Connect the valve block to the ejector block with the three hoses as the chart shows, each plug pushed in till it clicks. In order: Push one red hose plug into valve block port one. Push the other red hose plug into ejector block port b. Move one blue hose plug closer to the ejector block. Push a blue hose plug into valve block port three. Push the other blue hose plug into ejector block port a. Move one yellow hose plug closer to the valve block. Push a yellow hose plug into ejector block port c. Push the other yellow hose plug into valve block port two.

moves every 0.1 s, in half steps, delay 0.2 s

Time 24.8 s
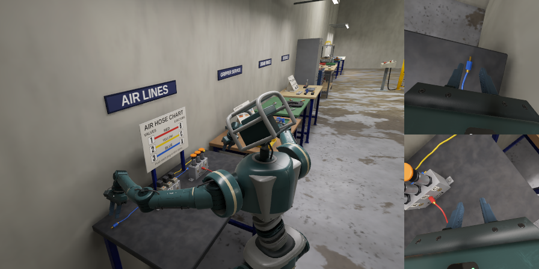C521 R534674615476589540586500551038e617627565 L370705484479592466417501555038e431649446

hold
hold
hold
L500502500
L501514493
L501528487500498500500
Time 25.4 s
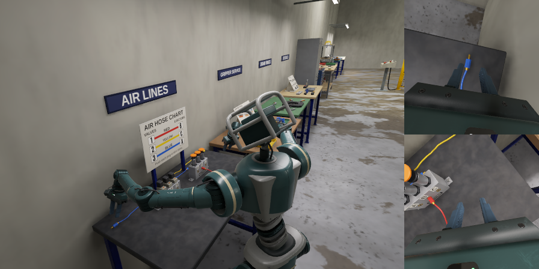C521 R535674615476589540586500551038e617627566 L371704484478592466417501555038e431649446

L501546482
L501554484501498501500
L501552487
L500538497
L500524500
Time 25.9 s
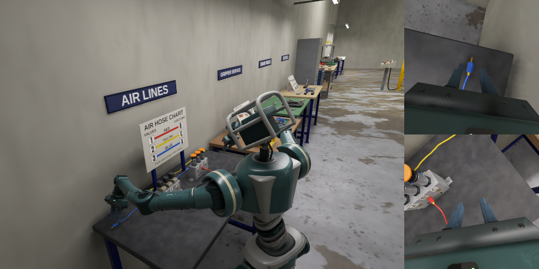C521 R535674615476589540586500551038e617627566 L371714481478592466416500554038e431654443

L501514501
L500506500
hold
hold
L500506500500500500463
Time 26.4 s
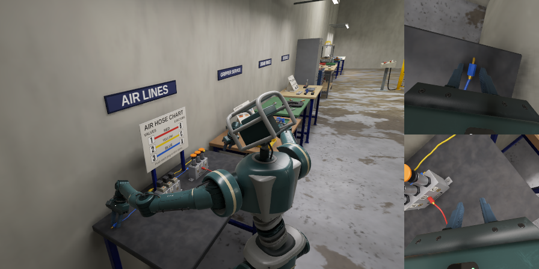C521 R535674615476589540586500551038e617627566 L371718481478592466416500554038e432655444

hold
hold
hold
hold
hold
L496492502500502503500
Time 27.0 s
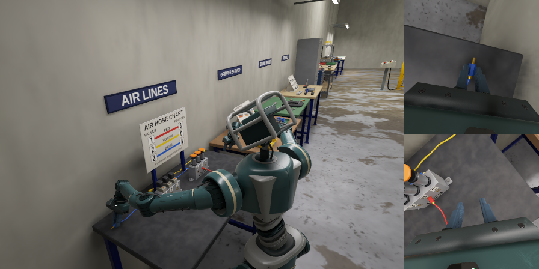C521 R535674615476589540586500551038e617627566 L371718480479592466416500554015e432655444

L494468500497506506500
L494434500495512509500
L493406499494518513500
L489390501492520515500
L483386501491520516500
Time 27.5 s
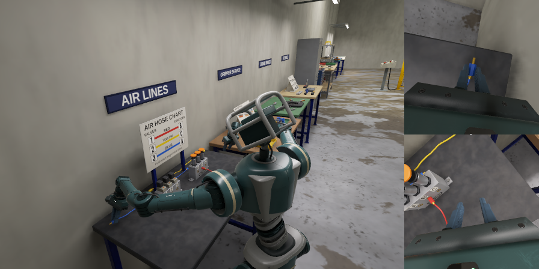C521 R535674615476589540586500551038e617627566 L370707481470589466421497561015e430651439

L480386501491520516500
L479386502491520516500
L476386500491520516500
L474386496490518518500
L476382491488518519500
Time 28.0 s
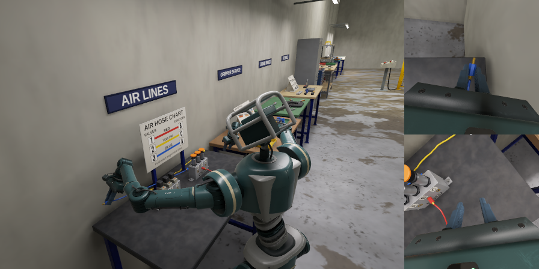C521 R535674615476589540586500551038e617627566 L366677484452582468435491575015e428641436

L474382487488518519500
L474380481490516520500
L473380479490516520500
L490386508490522518500
L497386516490520518500e506450503
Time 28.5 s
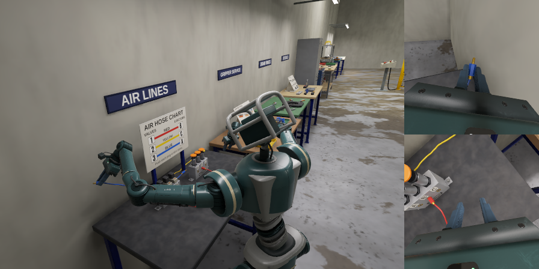C521 R534673614476589540586500552038e617627566 L361647482435571472451489586015e428632434

L498384511491520516500e507446501
L497388506494520516500e506454503
L499394507492520515500e507462504
L500402508492518515500e509464505
L502408510494516513500e511458502
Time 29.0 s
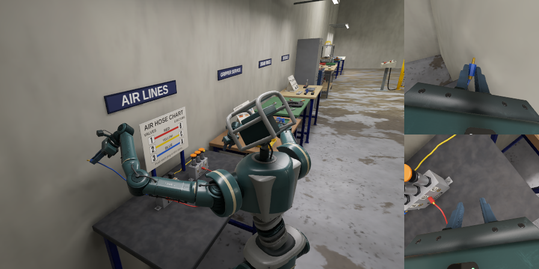C521 R535674615476589540586500551038e617627566 L360618486422559480469490595015e430620435

L500412508494514513500e513458504
L502416507495514512500
L503422508495514512500
L502426507495514512500
L502432507495512512500
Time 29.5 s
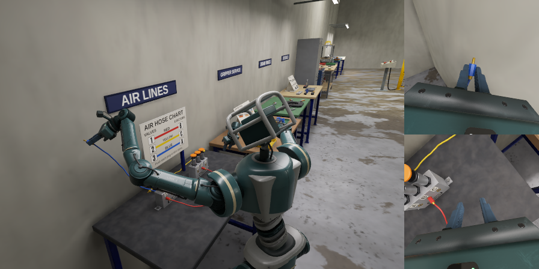C521 R535674615476589540586500551038e617627566 L361595488414549489483493598015e433610437

L502438504496510510500
L503444506496510507500
L502448507496510507500
L502450504496510507500
L502452504496508507500
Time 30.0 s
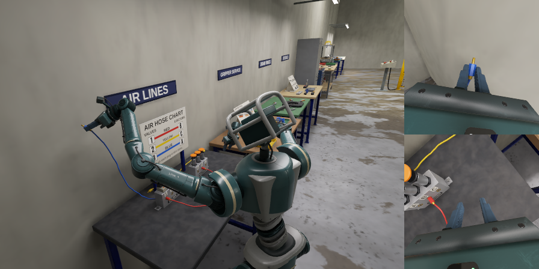C521 R535674615476589540586500551038e617627566 L361580490409542496494496600015e436604439

L503454503497508506500
L507456504497508506500
L511458499496508507500
L517458496498510509500
L524460492499512507500
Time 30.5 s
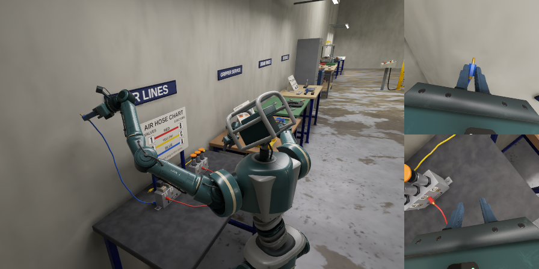C521 R535674615476589540586500551038e617627566 L362568490407537502502499600015e438599441

L535468486500518506500
L549476479500524506500
L560482473503530506500
L569490468505534507500
L575494465503536508500
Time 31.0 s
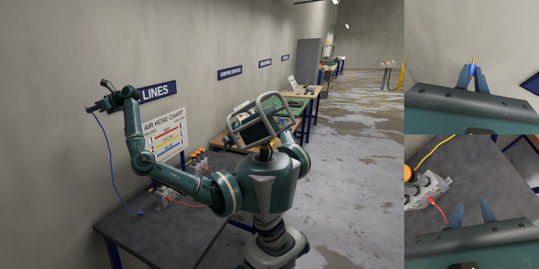C521 R535674615476589540586500551038e617627566 L373560486407531519520499598015e437601430

L578494465502538507500
L576494467503538506500
L578494465505538507500
L573494467503534508500
L565494470502530507500
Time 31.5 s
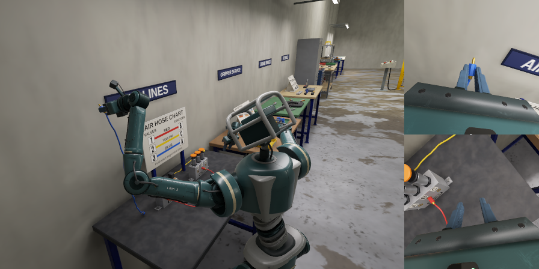C521 R535674615476589540586500551038e617627566 L392558477416522550551499586015e434611413

L553496478502526504500
L540496482501520501500
L526498489501512501500
hold
L503500500500502500500
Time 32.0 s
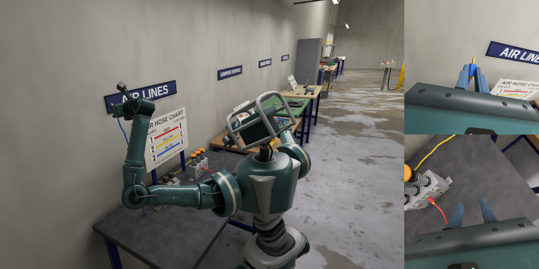C521 R535674615476589540586500551038e617627566 L405556471427517566567500574015e435615406

hold
hold
hold
hold
L522508509496506499500
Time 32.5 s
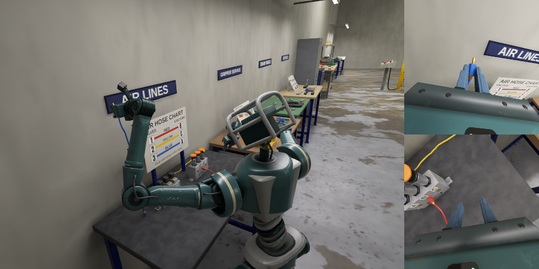C521 R535674615476589540586500551038e617627566 L406556471428517567568500574015e435615406

L549520517493512496500
L578530525490518493500
L595536529487524491500
L605540533485528489500e503488503
L604542535487528491500
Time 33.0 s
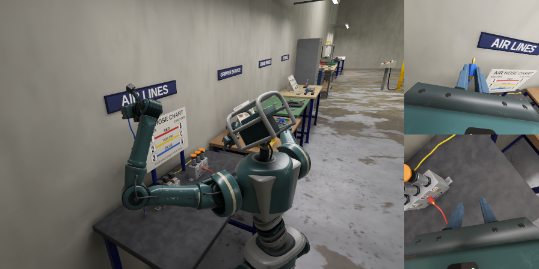C521 R535674615476589540586500551038e617627566 L420562476437525573576501565015e435614407

L602546536487526491500
L600550539485526489500
L597554542485528489500
L591556545485528489500
L586560548484524491500
